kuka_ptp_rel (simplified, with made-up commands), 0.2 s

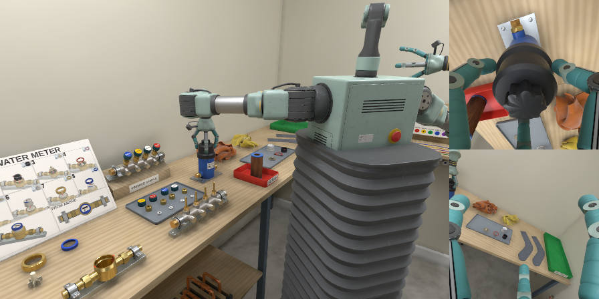R joints -3 62 75 119 -86 96 -127, 304 -420 543, 76 65 -7, 65 -76 -1, 142, tips 0 -82 147, 71 41 147, -71 41 147. L joints 83 58 -87 84 -126 104 44, 523 418 156, 0 0 -100, 62 78 0, 80, tips 0 48 146, 42 -24 147, -41 -25 146. Torso joints 473. Base. Camera -705 642 575, 92 -24 -33, -25 -97 0

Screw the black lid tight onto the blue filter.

L: PTP_REL {A1 -2.10, A2 -0.09, A3 3.27, A4 0.01, A5 -2.16, A6 1.89, A7 21.52}
L: GRIP(80.9)
